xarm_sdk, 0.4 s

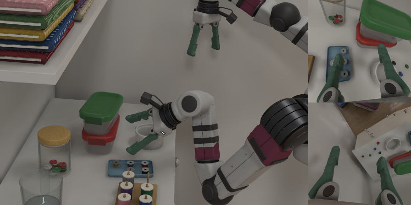R 527 6 260, 0 0 -100, 0 100 0, 100. L 471 337 85, 68 40 -61, 71 -54 45, 92. Camera -426 1116 734, 66 -63 -42, -67 -74 6
right.set_servo_cartesian([526.6, 5.7, 260.3, -180.0, -0.1, -180.0])
right.set_gripper_position(850)
left.set_servo_cartesian([471.3, 337.3, 85.5, 143.7, -40.9, 78.7])
left.set_gripper_position(782)

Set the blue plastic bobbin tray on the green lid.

right.set_servo_cartesian([527.0, 5.4, 260.4, -180.0, 0.0, -180.0])
left.set_servo_cartesian([435.9, 367.0, 56.5, 171.1, -53.2, 58.0])
